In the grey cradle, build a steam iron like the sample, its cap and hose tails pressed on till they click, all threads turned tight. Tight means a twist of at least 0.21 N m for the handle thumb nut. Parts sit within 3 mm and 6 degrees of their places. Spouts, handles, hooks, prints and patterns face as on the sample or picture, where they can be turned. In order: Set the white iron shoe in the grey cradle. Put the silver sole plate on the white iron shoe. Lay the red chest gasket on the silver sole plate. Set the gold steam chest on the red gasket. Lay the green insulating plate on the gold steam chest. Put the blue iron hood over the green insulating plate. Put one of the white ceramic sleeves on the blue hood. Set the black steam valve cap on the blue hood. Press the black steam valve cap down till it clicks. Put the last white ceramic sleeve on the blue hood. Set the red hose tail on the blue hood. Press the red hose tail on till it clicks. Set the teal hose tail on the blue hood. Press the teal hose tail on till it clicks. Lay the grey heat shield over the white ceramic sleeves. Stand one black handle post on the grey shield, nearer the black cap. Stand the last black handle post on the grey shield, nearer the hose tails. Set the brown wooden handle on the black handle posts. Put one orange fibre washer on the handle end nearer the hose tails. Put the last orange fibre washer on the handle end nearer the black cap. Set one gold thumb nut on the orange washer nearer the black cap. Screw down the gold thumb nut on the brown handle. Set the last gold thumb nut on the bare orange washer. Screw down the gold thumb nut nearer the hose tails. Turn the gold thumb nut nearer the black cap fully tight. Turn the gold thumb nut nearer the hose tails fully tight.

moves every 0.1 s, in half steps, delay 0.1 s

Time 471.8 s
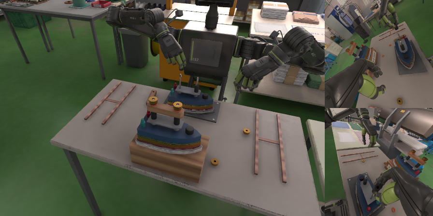C540 R518609455534593512534499406012t515530624i524557625m506557625r490543556l478542551e440580525 L576611411499600505600501506029t515475624i523432625m506431626r490460566l479461559e656600442

R504514502494500510500
R503516501494500510500
R502518503495500507500
R499516503498500504500
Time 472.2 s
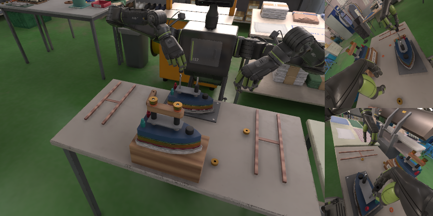C540 R519612455527596508535498406012t515530624i524557625m506557625r490543556l478542551e440579524 L576611411499600505600501506029t515475624i523432625m506431626r490460566l479461559e656600442

R499514503
R501512502
R501506502
R499502503
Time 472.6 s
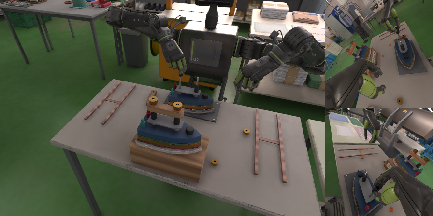C540 R519616455526596507535498406012t515530624i524557625m506557625r490543556l478542551e440580524 L576611411499600505600501506029t515475624i523432625m506431626r490460566l479461559e656600442

hold
hold
hold
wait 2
R501508502
